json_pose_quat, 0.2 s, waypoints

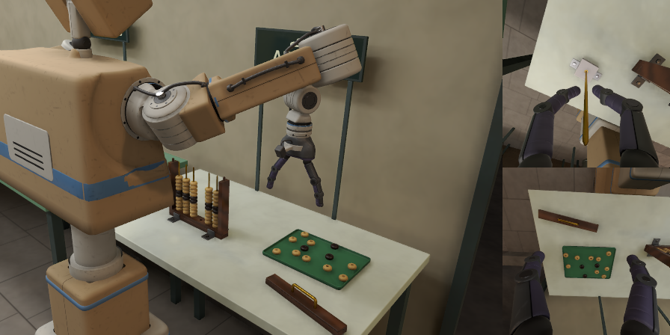R 358 -330 286, 0 0 -100, 0 100 0, 126, tips 0 -74 146, 0 74 147. L 363 340 124, -1 0 -100, 52 -85 0, 17, tips 0 17 146, 0 -17 146. Base. Camera -472 -857 712, 73 59 -35, 64 -77 4
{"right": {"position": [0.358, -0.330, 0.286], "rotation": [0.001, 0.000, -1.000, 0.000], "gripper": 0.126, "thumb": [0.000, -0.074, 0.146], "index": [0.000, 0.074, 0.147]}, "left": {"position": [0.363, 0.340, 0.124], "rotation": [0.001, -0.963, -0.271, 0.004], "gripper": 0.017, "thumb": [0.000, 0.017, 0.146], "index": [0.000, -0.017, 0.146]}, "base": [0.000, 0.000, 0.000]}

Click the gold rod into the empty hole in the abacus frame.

{"left": {"position": [0.362, 0.340, 0.113], "rotation": [-0.001, -0.963, -0.271, 0.001], "gripper": 0.020, "thumb": [0.000, 0.019, 0.146], "index": [0.000, -0.018, 0.146]}}
